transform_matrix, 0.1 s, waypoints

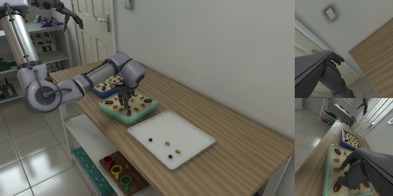R 368 -317 76, 0 -1 -100, 26 97 -1, 9, tips 15 30 124, 22 63 126, 5 43 74, -11 40 66, -27 38 60. L 454 443 250, 0 0 -100, -100 0 0, 96, tips 15 12 123, 26 -105 124, 5 -106 125, -16 -106 122, -40 -102 103. Base. Camera -62 -1054 613, 52 69 -51, 80 -60 1
right matrix: -0.966 0.257 0.000 0.368 0.257 0.966 -0.006 -0.317 -0.001 -0.006 -1.000 0.076; gripper: 0.009; thumb: 0.015 0.030 0.124; index: 0.022 0.063 0.126; middle: 0.005 0.043 0.074; ring: -0.011 0.040 0.066; little: -0.027 0.038 0.060
left matrix: -0.002 -1.000 0.000 0.454 -1.000 0.002 -0.001 0.443 0.001 0.000 -1.000 0.250; gripper: 0.096; thumb: 0.015 0.012 0.123; index: 0.026 -0.105 0.124; middle: 0.005 -0.106 0.125; ring: -0.016 -0.106 0.122; little: -0.040 -0.102 0.103
base: 0.000 0.000 0.000

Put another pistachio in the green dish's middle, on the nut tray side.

right matrix: -0.838 0.545 0.000 0.377 0.545 0.838 0.000 -0.374 0.000 0.000 -1.000 0.083; index: 0.021 0.063 0.126; middle: 0.005 0.043 0.073
left matrix: -0.002 -1.000 0.000 0.454 -1.000 0.002 -0.001 0.443 0.001 0.000 -1.000 0.251
base: 0.000 -0.001 0.000
